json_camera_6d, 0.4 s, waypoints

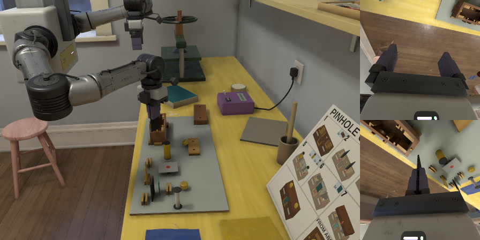R -91 -21 1039, 3 89 45, 80 25 -54, 3. L -181 -326 1275, 3 89 46, 6 45 -89, 94. Base. Camera 607, -3 -89 -46
{"right": {"position": [-0.091, -0.021, 1.039], "rotation": [0.598, -0.377, 0.707, 0.801, 0.249, -0.544], "gripper": 0.003}, "left": {"position": [-0.181, -0.326, 1.275], "rotation": [0.998, -0.053, 0.040, 0.060, 0.454, -0.889], "gripper": 0.094}, "base": [0.000, 0.000, 0.000]}

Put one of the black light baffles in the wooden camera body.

{"right": {"position": [-0.091, -0.054, 1.104], "rotation": [0.884, -0.234, 0.405, 0.467, 0.391, -0.793], "gripper": 0.000}, "left": {"position": [-0.181, -0.327, 1.275], "rotation": [0.998, -0.053, 0.040, 0.060, 0.454, -0.889], "gripper": 0.094}, "base": [0.000, 0.000, 0.000]}
